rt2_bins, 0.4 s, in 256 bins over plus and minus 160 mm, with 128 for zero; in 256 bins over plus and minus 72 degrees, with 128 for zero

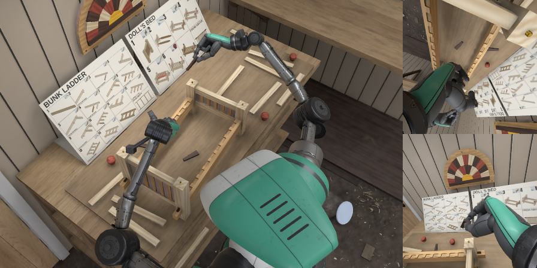R 595 -463 301, 33 74 -58, 94 -23 24, 0, tips 15 36 124, 16 54 126, 7 45 63, -10 43 56, -22 42 51. L 554 -172 270, 80 -54 -25, 40 18 90, 16, tips 17 -25 106, 17 -69 108, 7 -44 74, -10 -40 66, -21 -39 60. Base. Camera -45 387 1320, 34 -46 -82, -81 -59 0

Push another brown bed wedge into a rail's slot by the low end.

0 111 97 87 100 117 140 255 128 128 128 128 128 128 128 128 128 128 128 128 128 128 128 128 128 128 128 128 128 214 128 128 128 128 128 128 128 128 128 128 128 128 128 128 128 128 128 128
